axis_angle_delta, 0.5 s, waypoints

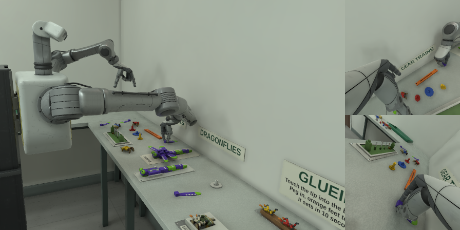R 685 116 19, 0 0 -100, -10 100 0, 3, tips 16 36 134, 17 64 135, 7 47 74, -11 44 65. L 536 365 305, 0 0 -100, -100 0 0, 73, tips 9 10 133, 16 -112 134, 6 -47 80, -11 -44 72. Base. Camera -75 -1167 545, 51 82 -25, 85 -52 4

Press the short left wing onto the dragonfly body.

right position: -0.1 0.0 0.1; gripper: 0.0; thumb: 0.6 4.1 -2.2; index: 0.9 -4.0 -2.4; middle: 0.0 0.1 -0.6; ring: 0.0 0.2 -0.5
left position: 0.0 0.0 0.0; rotation: 0.70 -0.71 0.05 0.1; gripper: 7.4; thumb: 0.0 0.0 0.0; index: 0.0 0.0 0.1; middle: 0.0 -0.1 0.1; ring: 0.0 0.0 0.0
base: 0.0 0.0 0.0
